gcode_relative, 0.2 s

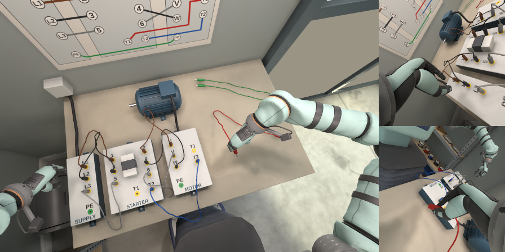R 412 -135 175, -8 -3 -100, -24 97 -1, 0, tips 14 30 104, 13 49 106, 6 38 52. L 460 418 178, 0 0 -100, -88 48 0, 10, tips 13 -23 104, 13 -55 106, 6 -37 62. Base. Camera 331 86 781, 30 -14 -94, -27 -96 6

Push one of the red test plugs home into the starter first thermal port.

T1 G91 G1 X-7.6 Y48.5 Z0.8 A1.5 B-6.9 C4.3 S0.0
T2 G91 G1 X0.0 Y0.0 Z0.0 A0.0 B0.0 C0.0 S10.2
